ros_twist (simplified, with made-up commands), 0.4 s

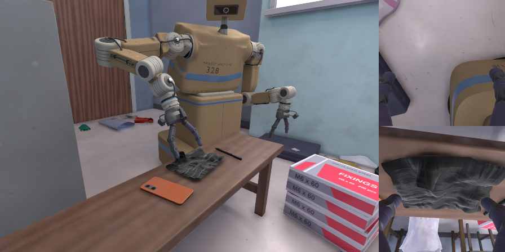R 445 -401 372, 47 17 -86, -34 94 1, 111, tips 0 -65 146, 0 63 147. L 341 280 272, -6 0 -100, 0 -100 0, 126, tips 0 75 146, 0 -74 147. Camera 980 -738 646, -81 51 -29, 53 85 1

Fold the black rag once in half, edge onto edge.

right_twist: {linear: {x: 0.013, y: 0.005, z: 0.008}, angular: {x: -0.21, y: 0.58, z: 0.01}}
right_gripper: {position: 0.112}
right_thumb: {thumb_x: 0.000, thumb_y: 0.000, thumb_z: 0.000}
right_index: {index_x: 0.000, index_y: 0.000, index_z: 0.000}
left_twist: {linear: {x: 0.000, y: 0.000, z: 0.000}, angular: {x: 0.00, y: 0.00, z: 0.00}}
left_gripper: {position: 0.126}
left_thumb: {thumb_x: 0.000, thumb_y: 0.000, thumb_z: 0.000}
left_index: {index_x: 0.000, index_y: 0.000, index_z: 0.000}
